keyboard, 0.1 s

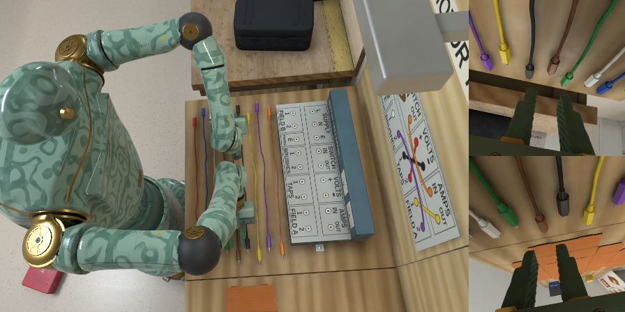R -77 1045 171, 4 71 -70, 100 1 6, 21. L -101 1039 576, -3 71 71, -100 0 -5, 23. Base. Camera 1109, -7 92 39, 100 8 0

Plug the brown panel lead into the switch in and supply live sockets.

R> a1 f4 L> a1 f5
